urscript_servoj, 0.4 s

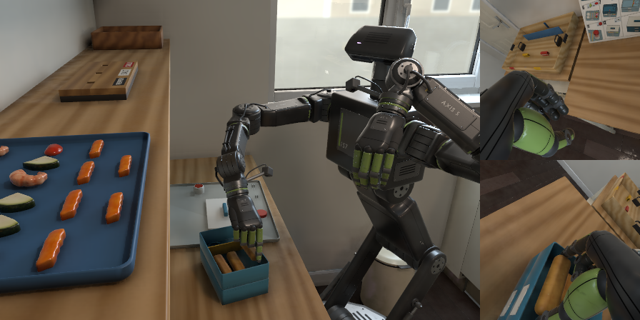R joints 89 7 -97 66 113 -49 -36, 523 114 108, 2 3 -100, 7 100 3, 60, tips 15 -5 125, 15 97 126, 6 44 69, -10 41 62, -21 40 56. L joints 115 70 -68 122 85 -115 69, 372 335 373, -1 0 -100, -90 -43 1, 18, tips 15 -30 125, 21 -63 125, 5 -63 125, -12 -63 122, -27 -66 109. Torso joints 449. Base. Camera 939 895 740, -40 -82 -40, -90 44 0
servoj([1.5454, 0.1230, -1.6927, 1.1518, 1.9664, -0.8503, -0.6332]) # right
rq_move(95) # right
set_thumb([0.015, -0.005, 0.125]) # right
set_index([0.015, 0.097, 0.126]) # right
set_middle([0.006, 0.044, 0.069]) # right
set_ring([-0.010, 0.041, 0.062]) # right
set_little([-0.021, 0.040, 0.056]) # right
servoj([2.0104, 1.2301, -1.1885, 2.1344, 1.4768, -2.0030, 1.2058]) # left
rq_move(206) # left
set_thumb([0.015, -0.030, 0.125]) # left
set_index([0.021, -0.063, 0.125]) # left
set_middle([0.005, -0.063, 0.125]) # left
set_ring([-0.012, -0.063, 0.122]) # left
set_little([-0.027, -0.066, 0.109]) # left
set_torso([0.449])
set_base([0.000, 0.000, 0.0000])

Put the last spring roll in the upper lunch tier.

servoj([1.4840, 0.1142, -1.6974, 1.1267, 1.9365, -0.8190, -0.6629]) # right
rq_move(105) # right
set_thumb([0.015, -0.002, 0.125]) # right
set_index([0.015, 0.095, 0.127]) # right
set_base([0.000, 0.000, -0.0001])
